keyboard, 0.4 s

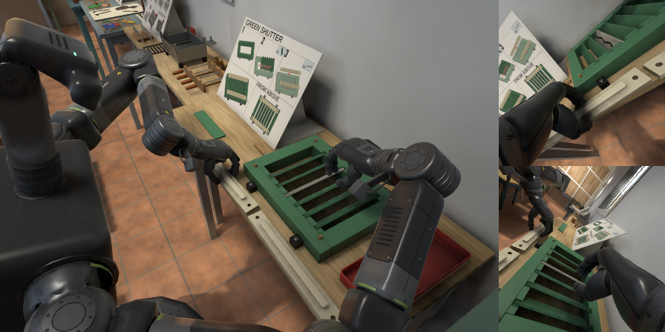R 169 474 493, -16 93 33, -40 -37 84, 15, tips 15 32 124, 23 62 125, 6 62 125, -10 40 66, -21 39 59. L -96 575 611, 10 99 7, -86 12 -50, 31, tips 16 -24 124, 23 -71 125, 6 -70 125, -10 -42 56, -22 -41 51. Base. Camera 592, -3 66 75, 100 5 0

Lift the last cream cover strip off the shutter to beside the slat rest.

R> a14 f42 w36 q3 L> x15
